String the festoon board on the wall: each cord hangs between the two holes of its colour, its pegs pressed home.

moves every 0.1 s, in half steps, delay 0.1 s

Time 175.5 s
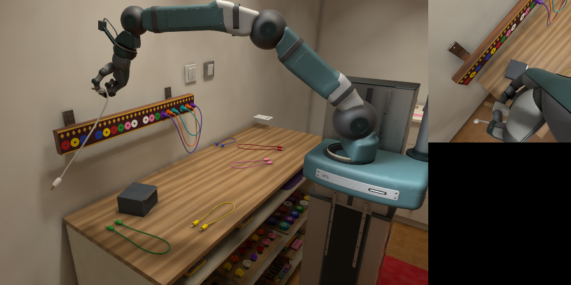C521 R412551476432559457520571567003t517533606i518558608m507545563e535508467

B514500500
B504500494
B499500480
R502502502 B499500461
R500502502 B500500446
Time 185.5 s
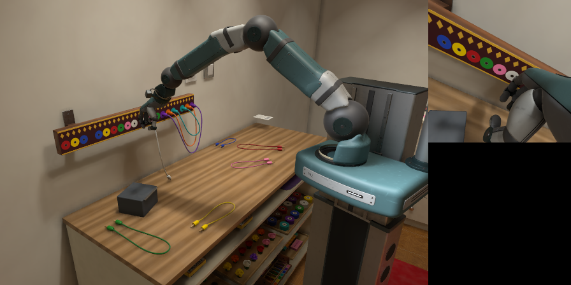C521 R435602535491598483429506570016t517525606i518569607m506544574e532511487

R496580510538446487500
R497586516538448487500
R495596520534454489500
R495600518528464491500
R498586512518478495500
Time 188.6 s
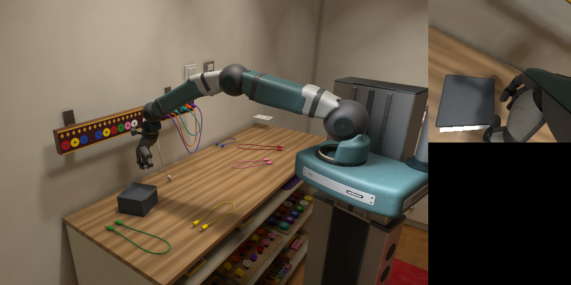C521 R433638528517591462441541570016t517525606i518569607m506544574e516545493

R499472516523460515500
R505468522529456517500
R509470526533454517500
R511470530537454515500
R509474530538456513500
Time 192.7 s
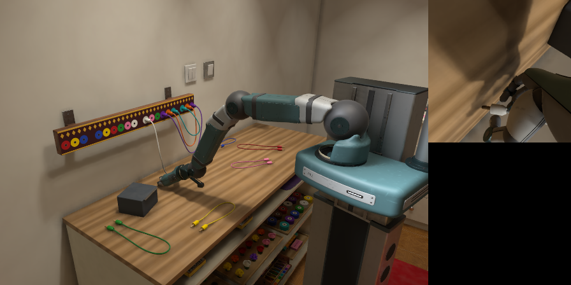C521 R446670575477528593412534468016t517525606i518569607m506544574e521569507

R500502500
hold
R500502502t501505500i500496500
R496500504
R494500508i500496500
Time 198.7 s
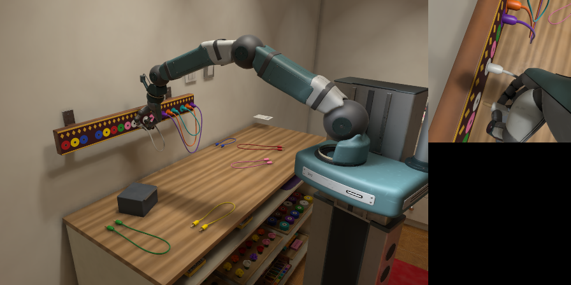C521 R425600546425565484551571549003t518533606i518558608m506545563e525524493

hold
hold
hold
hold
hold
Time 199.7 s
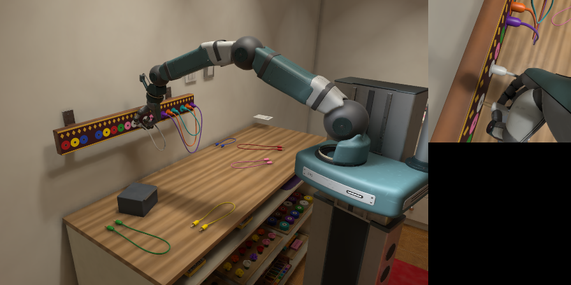C521 R424600547425564484549571551003t518533606i518558608m506545563e525525493

R492502504
R492504504
hold
hold
hold
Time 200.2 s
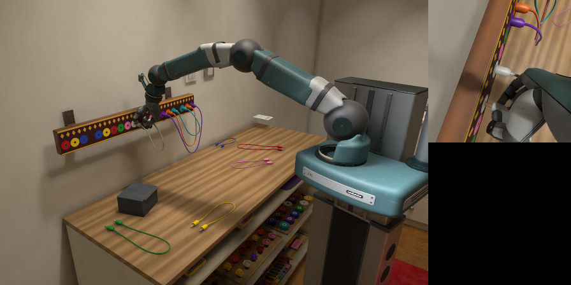C521 R423600547425564484549571551003t518533606i518558608m506545563e524527494

hold
hold
Rt502514493i503487493
Rt503521487i505480487m500500501
R500502502t504526483i506476482
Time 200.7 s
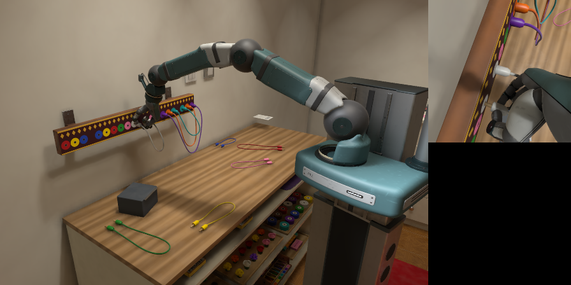C521 R423600547424564484549571551003t518533606i518558608m506545563e524527494

R500500502
R498500504t503525484i505477483m500500499
R494500506t503523485i505478484
R492500508
R488502510t504525483i506476482
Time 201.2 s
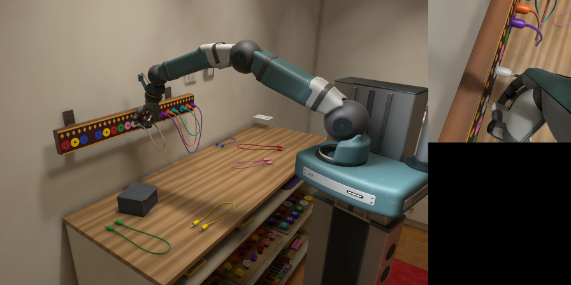C521 R422600548425564484549571551002t517534606i518558608m506545563e523528494

R486502510t504526482i506475481
R486502510i506475480
R488500510
R484500513
hold
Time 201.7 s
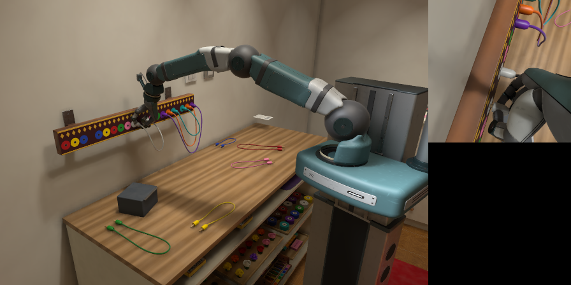C521 R421600549425564485549570551002t515535606i518559609m506545563e522532495

hold
hold
hold
R490502506
hold
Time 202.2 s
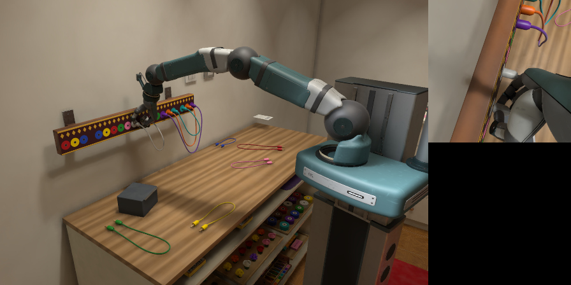C521 R420600550424564485550571550002t515535606i518559609m506545563e522533495

R496502502t506522487i505478484m500500501
R500502500t504508495i502492493m500499506
R502502498t503495500i500506498m500498508
Rt502491502i499510499m500500506
R508502492t502489502i499511500m500501504
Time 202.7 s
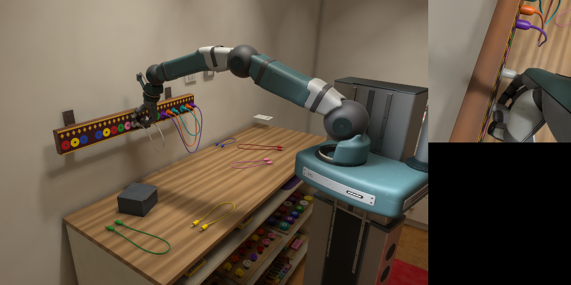C521 R420600550424564485549571551004t516532606i518561607m506543569e522531495

R519502483t501493500i499510500m500500504
R527502477500498500500t500498499i499507500m500500504
R525500473t500501499i499504500
R513494473500498500500i500499500
R499488478500496498500i500497501
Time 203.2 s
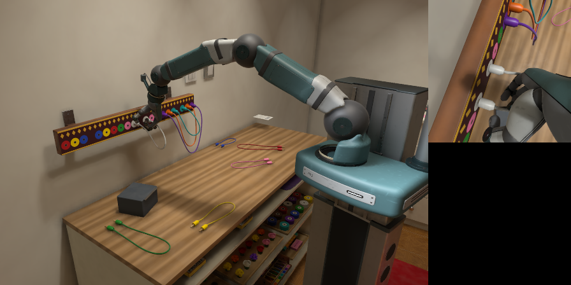C521 R425599544424563484548571551018t517525607i517572607m506544574e526522492

R491486486
R492488490500498500500i500498500
R490492498
R484498507
R482502513i500499500
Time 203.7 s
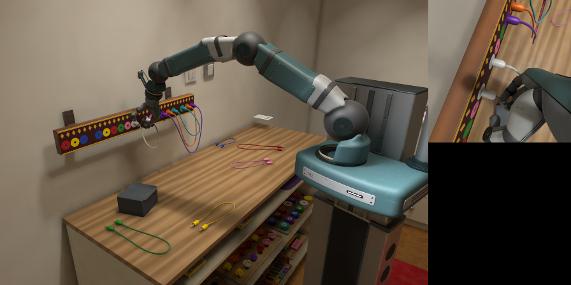C521 R423596542425564483548571552016t517525606i517569608m506544574e526522491

R481502515i500499500
R479500517
R479504517
R481502515i500499501
R481504517
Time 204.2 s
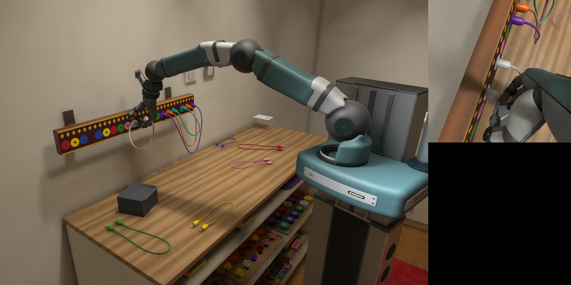C521 R421596543425564483549570551016t517525606i517569607m506544574e523527492

hold
R481502517i500498502
R481502517
hold
hold
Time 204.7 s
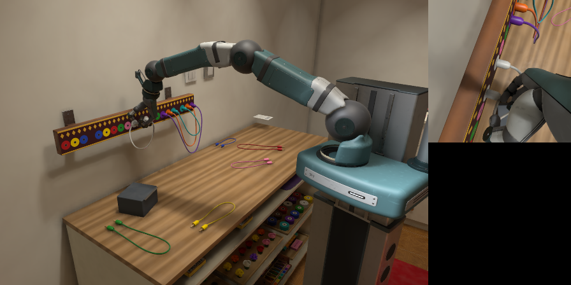C521 R421596544425565483550570551016t517525606i517568607m506544574e523528493

hold
hold
hold
R479502515
R488502510
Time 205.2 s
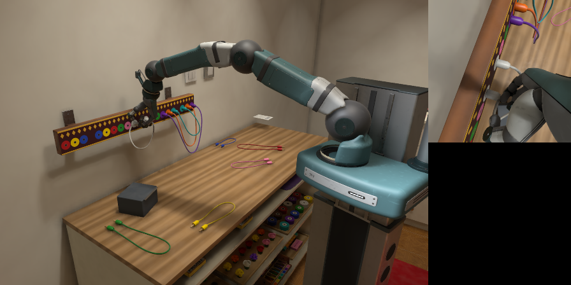C521 R421596544425565483550571551016t517525606i517568607m506544574e523528493

R510500498i500500502
R534494497502498502500
R550482506502502500500
R573474513504498500500i500500499
R594468510510486500500
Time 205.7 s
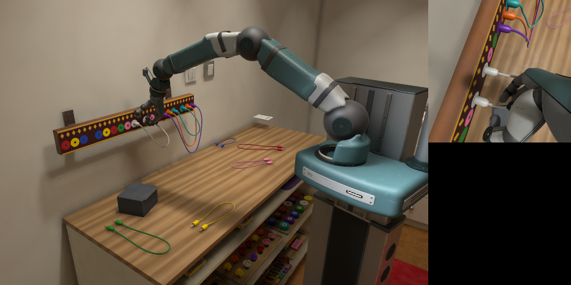C521 R430593545424564485549571551016t517525606i517568609m506544574e528518491

R610478508518472497500
R614496508526456495500i500500499
R610514510532448491500
R603524516534446489500
R599534520535446485500
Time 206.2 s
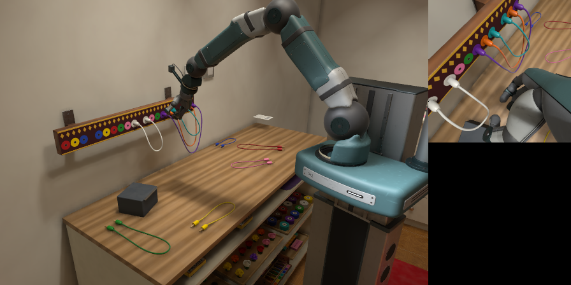C521 R458591547434571475529554579016t517525606i517568608m506544574e547499487

R597540523535446483500
R597550527537448481500
R597564529539450481500
R595574533539450477500
R587582537537452475500
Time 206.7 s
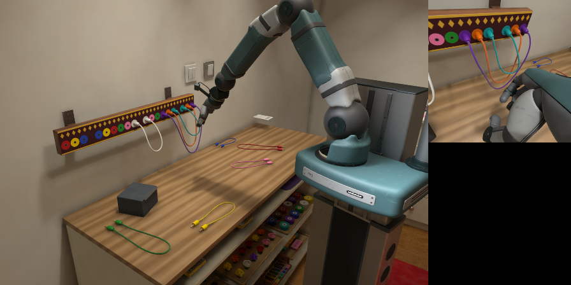C521 R485605553459589477491521597016t517525606i517568608m506544574e556495489

R574586543535452473500
R556584550535452469500
R536578557533450469500
R518574563529452469500
R512564562525458471500
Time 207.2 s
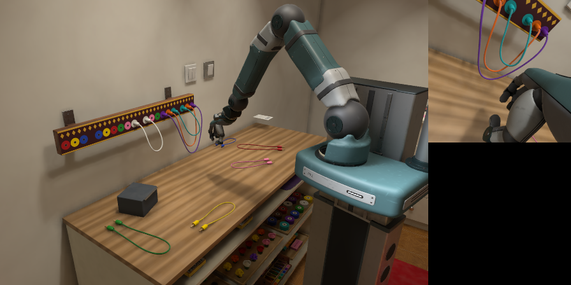C521 R501627566492600496451499587016t517525606i517568608m506544574e554503501

R518556555519468475500
R519538539511482486500
R513520520506492494500
hold
hold
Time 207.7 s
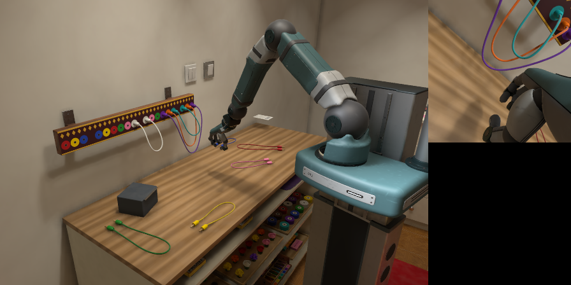C521 R505637577507599508434498575016t517525606i517568608m506544574e552514511

hold
B500500499
B500500493
B500500481
R502502502 B500500465
B500500451
